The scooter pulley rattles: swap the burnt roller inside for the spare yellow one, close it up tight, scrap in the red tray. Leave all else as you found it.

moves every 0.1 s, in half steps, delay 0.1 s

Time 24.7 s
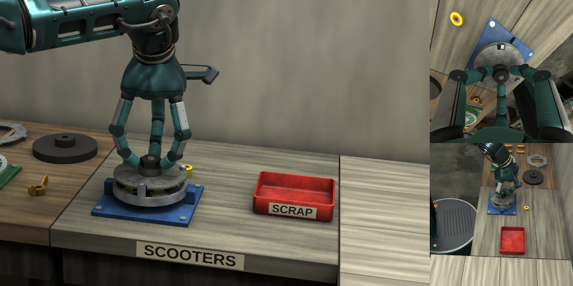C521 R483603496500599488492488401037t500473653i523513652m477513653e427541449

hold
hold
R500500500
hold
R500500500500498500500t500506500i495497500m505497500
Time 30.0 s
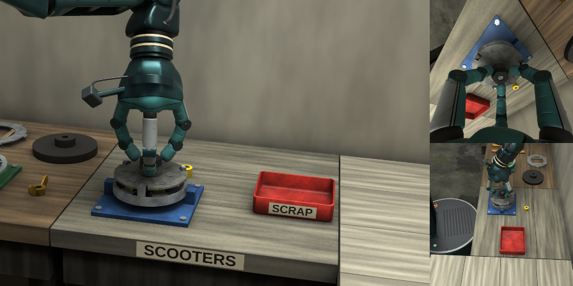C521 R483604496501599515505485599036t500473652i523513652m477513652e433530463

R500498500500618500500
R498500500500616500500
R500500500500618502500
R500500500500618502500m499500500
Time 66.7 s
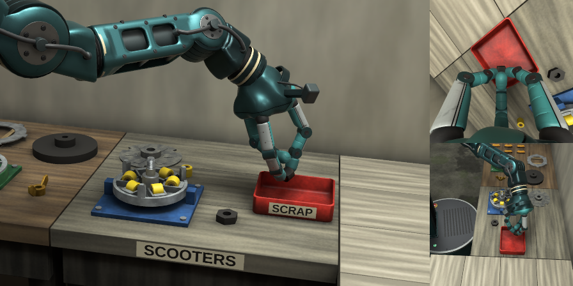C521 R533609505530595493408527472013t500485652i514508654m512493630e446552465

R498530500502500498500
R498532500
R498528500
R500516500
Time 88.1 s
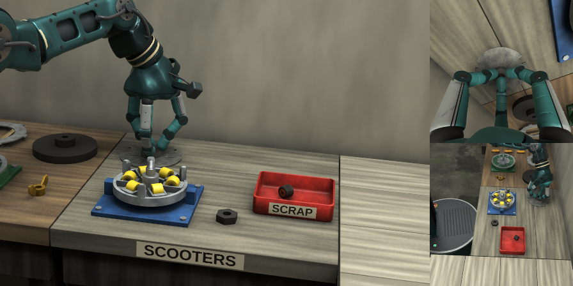C521 R480616540501600500407501462008t500484649i515509649m497502644e426557480

R496506502t500510495i483490490m503498498
R496496498
R499470484500502500500t500510495i484491491m506497497
R502442460500504500500t500510496m508496496
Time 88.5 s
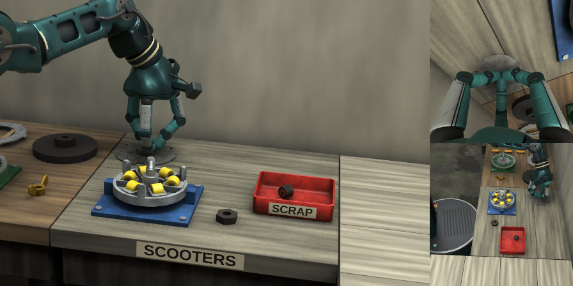C521 R480616540500600500407500462000t500489647i509505646m498501643e426558479

R505434430500506500500t500491506i508505506m487508509
R506458442t500494504i503502503m492505506
R503486474500502502500t500492504i507504504m487507507
Rt500497502m493504504
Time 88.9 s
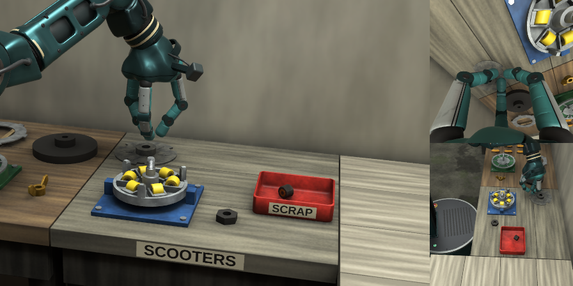C521 R481605529501600500406501465011t500484651i512507650m490506649e425565473

Ri504502502
R498500504t500495500i506503501m494503501
R495502516500502500500t500490500i509505501m491505500
R491506532500504500500t500488500i511506500m489506500
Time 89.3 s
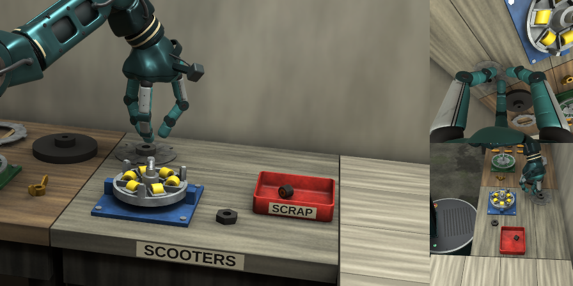C521 R481606530500600500406500466023t500480652i517510652m483510652e425565473

R488512551500506500500t500491500
R486516559500508500500i505503500
R486514555500508500500
R490510538
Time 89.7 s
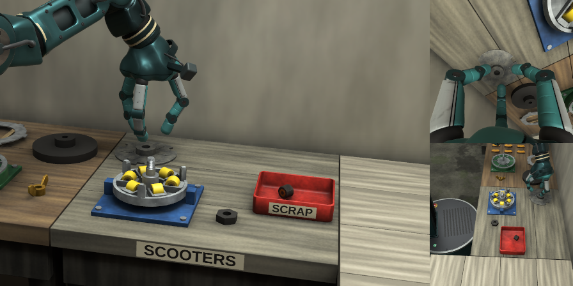C521 R478608540500600500405500470044t500469652i526515652m474515653e425559479

R495506520
hold
hold
R500520500500502500500
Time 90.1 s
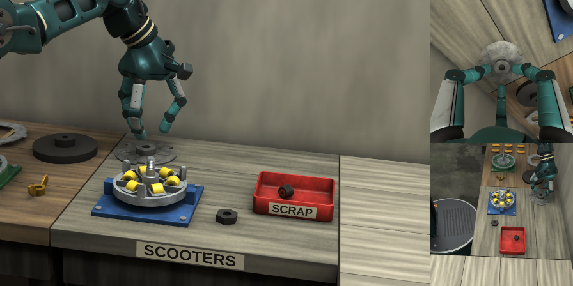C521 R477609544500600500404500471045t500469652i527515652m473515653e425554483

R500538500
R500542502
R502536502
R502520500
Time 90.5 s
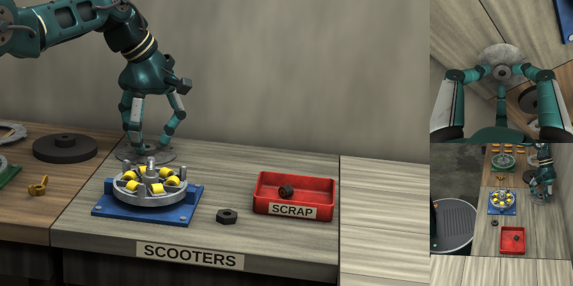C521 R477616544499600500404499472045t500469652i527515652m473515653e426553484

R500506500
R500502498500500498500
hold
Rm499501500
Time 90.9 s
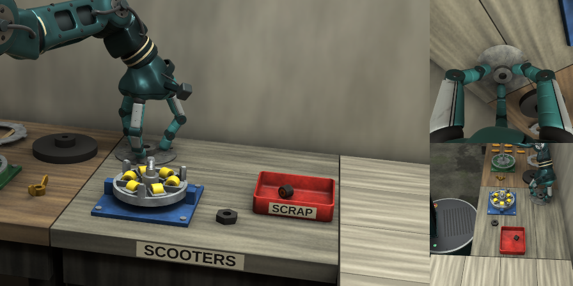C521 R478618544500600500404500472045t500469652i527515652m473515652e426552484

Rt500502500i498499500m502499500
Rt500508500i493496500m507496500
R500504500t500512500i490494500m510494500
Rt500508500i493496500m507496500
Rt500502498i494497497m505497497
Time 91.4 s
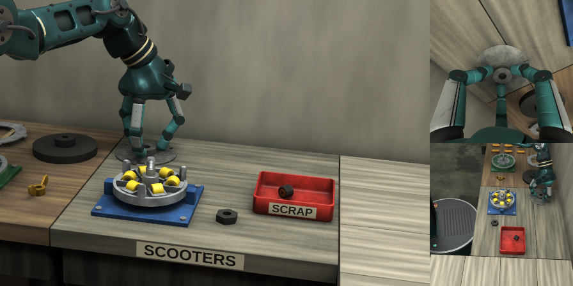C521 R478618544500600500404500472034t500476652i523513653m478513652e426553484

Rt500509494i485491491m513493492
R500504502t500517490i476486485m522487486
Rt500518491i476486486m522487487
Rt500517492
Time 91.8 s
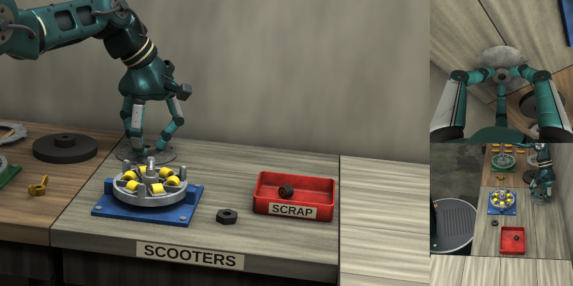C521 R478618544500600499404500472030t500477651i521512651m480511651e426552484

Rt500510496i484490492m515492493
Rm514492493
Ri484491492
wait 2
R500498500
R500492500
R500482498
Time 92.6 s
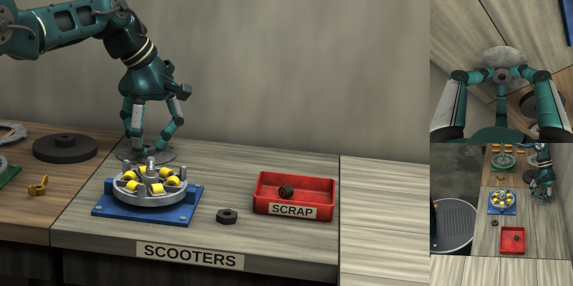C521 R478618544500600500404500472030t500477651i521512651m480511651e425553484

R501468482
R504456460500502500500
R509446434500504500500t500511495i483489492m515491492
R511444414500504502500t500514494i481488490m518490491
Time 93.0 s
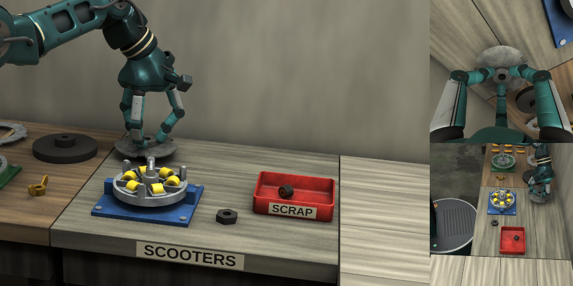C521 R478612540501600500404501473030t500477651i521512651m480511651e425558480

R512446401500504502500t500516492i478486487m520488488
R514450397500504500500i477486487m521487488
R514456395498504500500t500516492i477485487
R514464395498504502500i477485486
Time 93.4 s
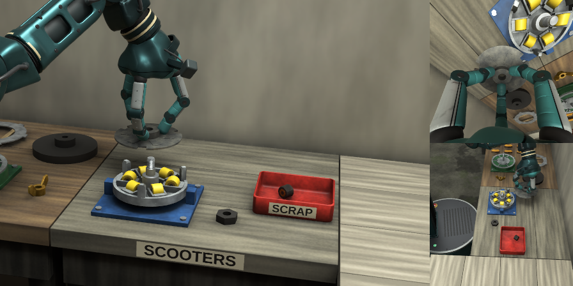C521 R480601521501600501403501476029t500478651i521512651m480511651e425569469

R512474403498504502500
R511486418498504500500
R508504442i477485486
R505516466500502500500i477485486
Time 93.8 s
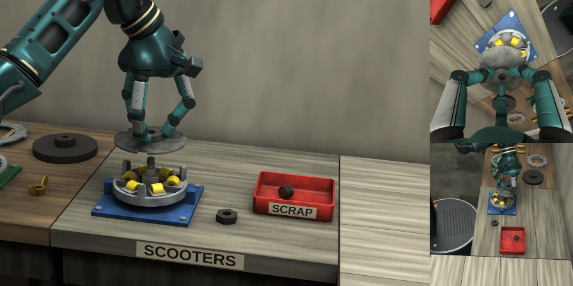C521 R483595501500600500402500478029t500478651i521512651m480511651e426575459

R503514486i477485486
R502504496i477485486
Ri477485486
Ri477485486
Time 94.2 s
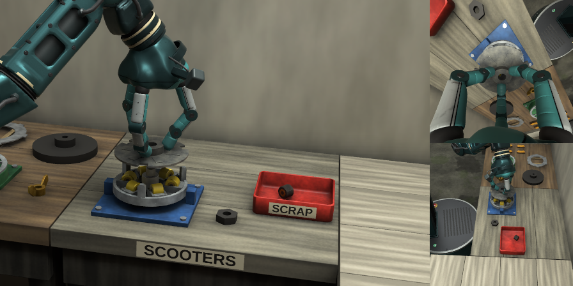C521 R484598496500600500402500479029t500478651i521512651m480511651e425577456

Ri477485486
Ri477485486
Ri477485486
R498504502498502500500i477485486
R498510502496502500500i477485486
R498514502i477485486
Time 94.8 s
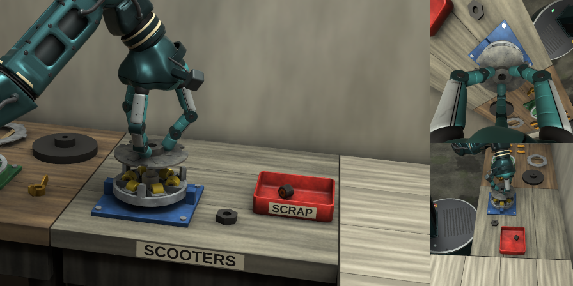C521 R483598496500600499402500480029t500478651i521512651m480511651e425577456

R498516502i477485486
R500518500i477485486
R500520500i477485486
R500518500i477485486
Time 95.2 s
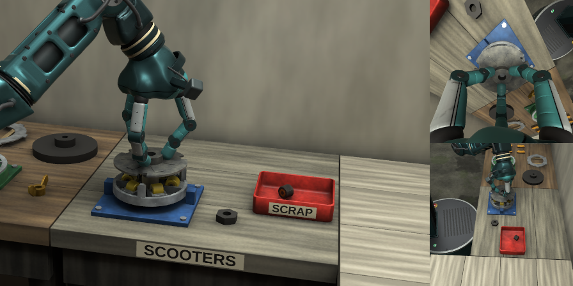C521 R483602496500600498402500480029t500478651i521512651m480511651e424578456

R500516500i477485486
R500514500i477485486
R500512500i477485486
R500506500i477485486
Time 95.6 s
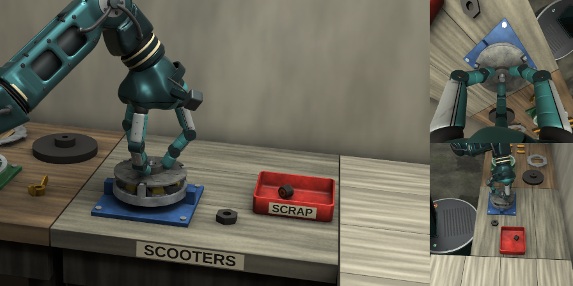C521 R483606496500600498402500480029t500478651i521512651m480511651e423579455

Ri477485486
Ri477485486
Ri477485486
Rt500512495i483488491m516490492
R500500500t500504499i494496498m506497498
Rt500499500i501500500m499500500
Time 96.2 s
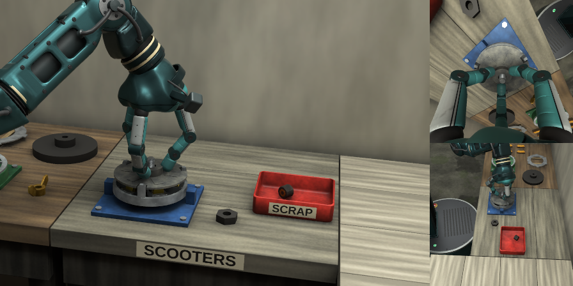C521 R483606496500600498402500480029t500478651i521512651m480511651e422579454

Rt500499500
Rt500498500i501501500m499501500
Ri501501500m499501500
hold
Rm499501500
R498498500
R498480500
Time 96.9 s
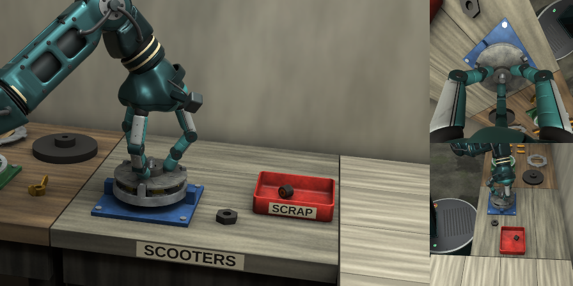C521 R483606496500600499402500480035t500475651i524514652m478513651e422579454

R504462498500502500500
R528460489500512500500t500499500m499501500
R555476476500524500500t500498500i501501500m498501500
R579506465502534500500t500497501m498501501
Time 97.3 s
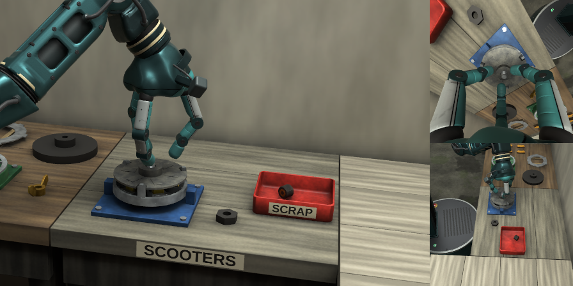C521 R487600495500600499401500486036t500474651i524514652m477513651e425576456

R590532460502538500500t500497501i502501501m498501501
R588544460502538500500
R577544467500534498500
R559536474500526498500t500499500
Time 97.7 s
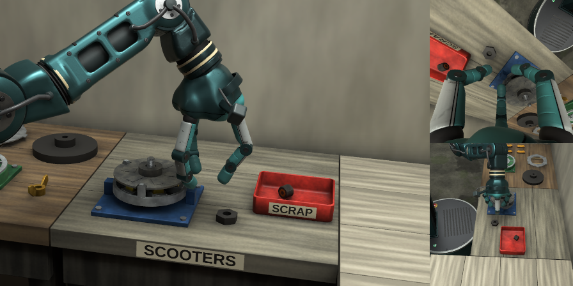C521 R505606487499600500401499513041t500471652i526515653m475514652e435571455

R541528482500518498500
R522516491
hold
R500500500
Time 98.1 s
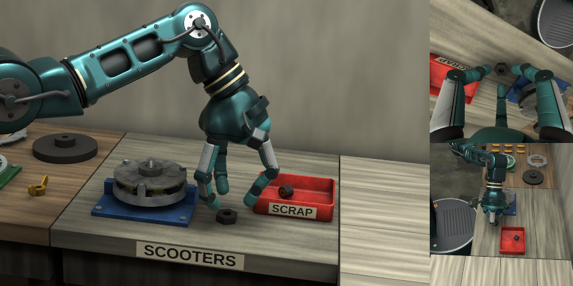C521 R513611484499600500403499523042t500470652i526515653m475514652e440566454

Rm499501500
hold
hold
R498516502
R498532502502500500500
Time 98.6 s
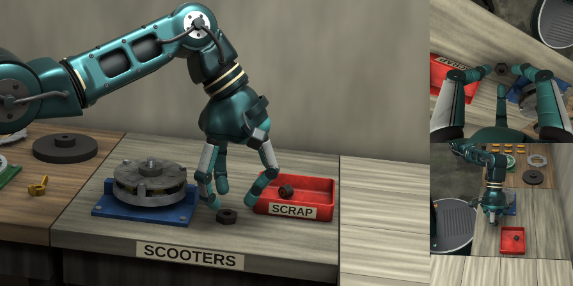C521 R513611483500600500403500523043t500470652i526515653m474515652e440567454

R496536502502498500500
R498528502
R498516502
hold
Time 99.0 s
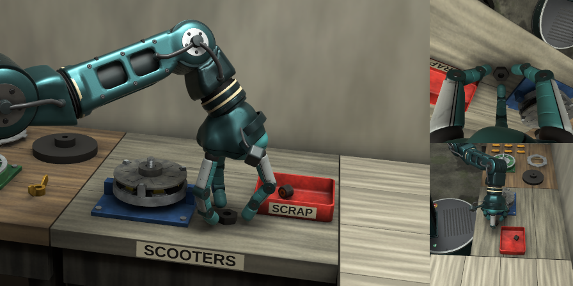C521 R512618484500600500403500522043t500470652i526515653m474515652e439568454

hold
Rt500502500i497498500m502499500
R500502500t500508500i492496500m507496500
Rt500511500i489494500m510494500
Rt500511500i490494500m510494500
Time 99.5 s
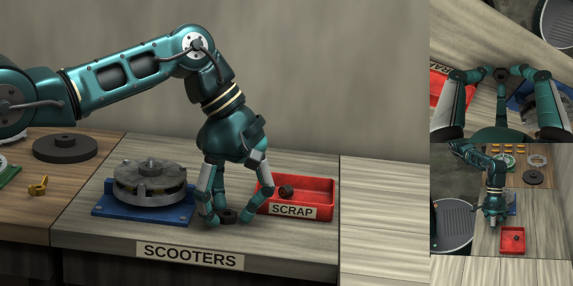C521 R512618484500600500403500522034t500475652i522513653m477513652e439568454

Rt500503499i495497498m504498499
Rt500509496i488493493m512493494
Rt500516491i478487486m521488487
Rt500520489i474485483m525485483
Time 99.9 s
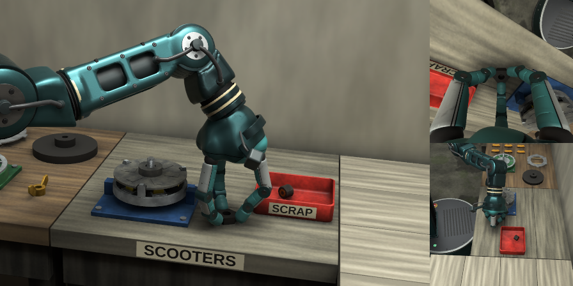C521 R512619484500600500403500522024t500480652i517510652m482510652e439568454

hold
Rm524486484
Rm524486485
hold
R500498500
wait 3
R500496500
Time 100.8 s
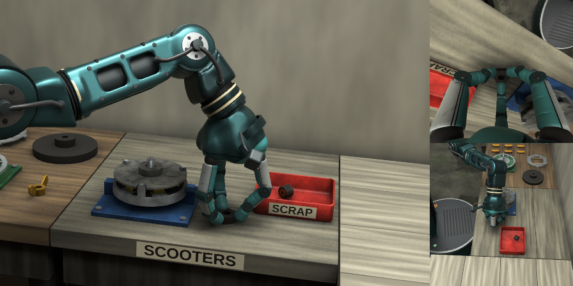C521 R512619484500600500403500522022t500481651i517510652m483510651e439568454

R500486500e498490500
R500474500e498474500
R500462500e498462500
R498452500e500458500
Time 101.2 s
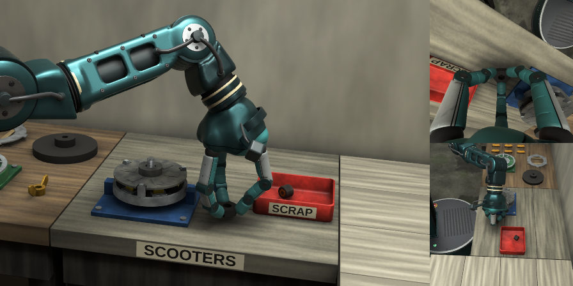C521 R512615484500600501403500522022t500481651i517510652m483510651e439566454

R498446500e500458500
R500452500e500458500
R500458500e500458500
R500460500e500458500
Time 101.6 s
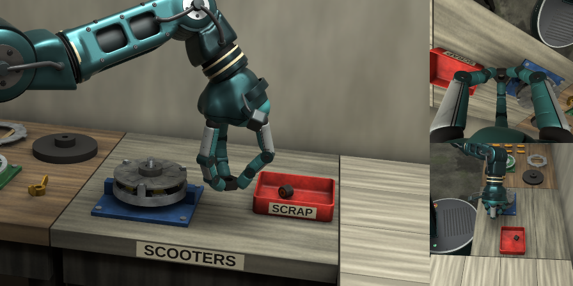C521 R512604484500600501403500522022t500481651i517510652m483510651e439557454

R500458500e500458500
R500458500e500460500
R500462500e498462500
R500462500e498462500
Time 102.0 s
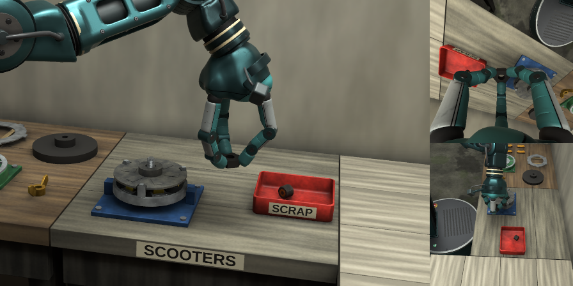C521 R512595484500600501403500522022t500481651i517510652m483510651e439548454

R500462500e498462500
R500462500e498462500
R500462500e498462500
R500462500e498462500
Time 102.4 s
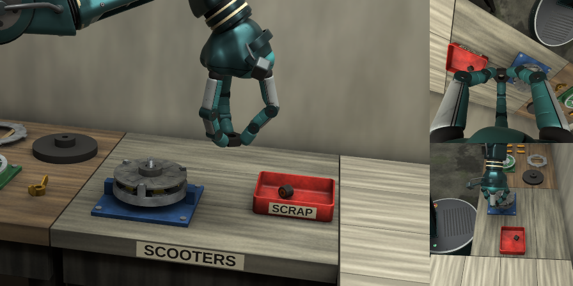C521 R512587484500600501403500522022t500481651i517510652m483510651e439540454

R500466500e498462500
R498474500e498464498
Re498478498
R500496500
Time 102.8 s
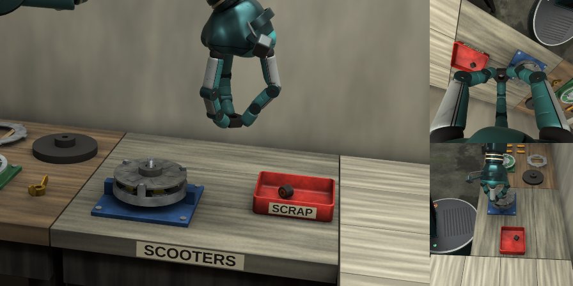C521 R512581484500600501403500522022t500481651i517510652m483510651e439532454

hold
hold
hold
R486506505500490500500
R470516511500480500500
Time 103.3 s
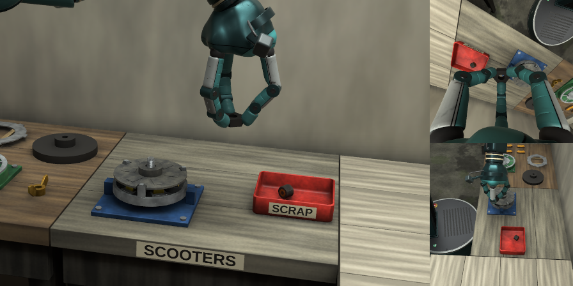C521 R512581484500600500403500522022t500481651i517510652m483510651e439531454

R451528520500466500500
R439536524500456498500
R425544529500448500500
R421548533500444500500
